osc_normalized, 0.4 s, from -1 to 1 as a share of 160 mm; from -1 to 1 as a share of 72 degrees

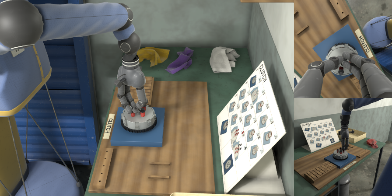R 645 -124 926, 0 0 -100, -90 43 0, 0, tips 0 -10 176, 15 6 178, -15 9 178. Base. Camera 1049 -1318 1805, -23 80 -56, 96 26 -3

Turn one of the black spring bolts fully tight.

[-0.014, -0.011, -0.002, 0.004, 0.000, -0.579, 1.00, 0.000, 0.000, 0.000, 0.000, 0.000, 0.000, 0.000, 0.000, 0.000, 0.000, 0.000, 0.000]
